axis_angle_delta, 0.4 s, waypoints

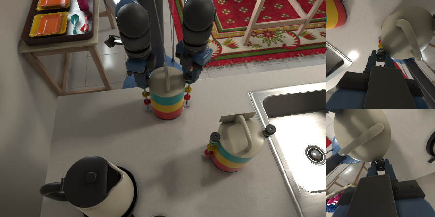R 678 -76 182, 0 0 -100, 94 -35 0, 24. L 680 80 183, 0 0 -100, -73 -68 0, 26. Base. Camera 1115 -52 724, -51 4 -86, 13 99 -3

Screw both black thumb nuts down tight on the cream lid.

right position: 0.1 0.0 0.0; gripper: 3.9
left position: -0.1 0.0 0.0; rotation: 0.06 0.08 -0.99 0.5; gripper: 4.1
base: 0.0 0.0 0.0
